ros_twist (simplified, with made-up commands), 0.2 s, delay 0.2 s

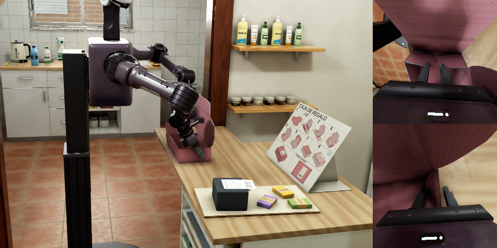R 438 -140 911, 55 1 -84, 1 -100 0, 43. L 405 67 946, -7 -23 -97, 100 -3 -7, 26. Base. Camera -73 -1846 1583, 24 93 -29, 97 -24 4

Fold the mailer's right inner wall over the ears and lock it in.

right_twist: {linear: {x: 0.001, y: -0.002, z: -0.002}, angular: {x: 0.00, y: 0.00, z: 0.00}}
right_gripper: {position: 0.000}
left_twist: {linear: {x: 0.000, y: 0.000, z: 0.000}, angular: {x: 0.00, y: 0.00, z: 0.00}}
left_gripper: {position: 0.026}
cmd_vel: {linear: {x: 0.000, y: 0.000}, angular: {z: 0.00}}
